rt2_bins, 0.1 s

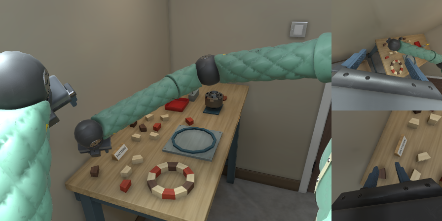R 900 -19 928, 40 -47 -79, -76 -65 0, 46. L 711 258 1270, 57 -49 -66, -39 -87 31, 110. Base. Camera 227 547 1539, 47 -75 -47, -86 -51 -5

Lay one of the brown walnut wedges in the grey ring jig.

0 133 135 117 127 129 122 148 128 128 128 128 128 128 0 128 128 128
